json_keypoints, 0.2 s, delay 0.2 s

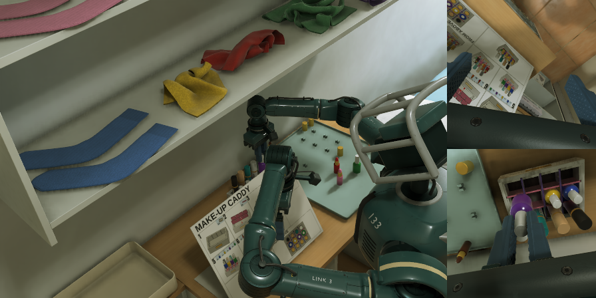R 500 -474 177, -1 0 -100, 51 86 0, 14. L 351 -32 330, 0 0 -100, 0 100 0, 110. Base. Camera 156 968 1362, 25 -75 -61, -97 -23 -12
{"right": {"points": [501.0, -474.6, 296.5, 491.6, -489.0, 176.5, 508.9, -459.8, 176.5]}, "left": {"points": [350.9, -32.4, 450.3, 351.0, 32.6, 330.4, 351.0, -97.4, 330.3]}, "base": [0.0, 0.0, 0.000]}

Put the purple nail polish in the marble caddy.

{"right": {"points": [532.2, -468.9, 240.7, 527.3, -478.1, 120.7, 537.5, -460.8, 120.7]}, "left": {"points": [351.2, -32.5, 450.4, 351.2, 32.5, 330.4, 351.2, -97.5, 330.4]}, "base": [-0.1, -0.1, 0.000]}
